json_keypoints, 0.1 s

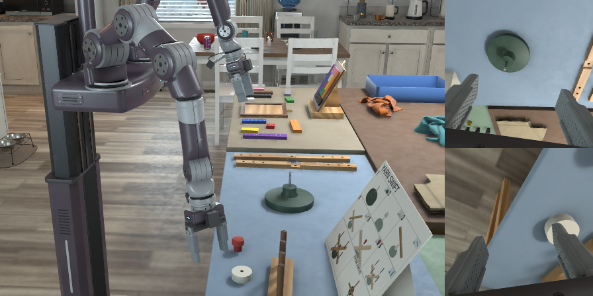R 386 -429 81, 15 -14 -98, 73 69 2, 78. L 430 123 363, 30 -5 -95, 15 99 -1, 94. Base. Camera 565 -1621 808, -11 93 -34, 99 12 0
{"right": {"points": [368.5, -412.2, 198.3, 350.7, -462.1, 80.0, 422.1, -394.9, 81.6]}, "left": {"points": [394.4, 129.3, 477.2, 439.1, 179.1, 362.5, 421.5, 66.4, 363.4]}, "base": [0.0, 0.0, 0.000]}

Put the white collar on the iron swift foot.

{"right": {"points": [394.1, -394.0, 189.7, 396.8, -454.4, 75.1, 451.8, -373.3, 75.5]}, "left": {"points": [395.0, 128.7, 477.2, 442.1, 178.2, 363.3, 422.0, 66.0, 363.2]}}
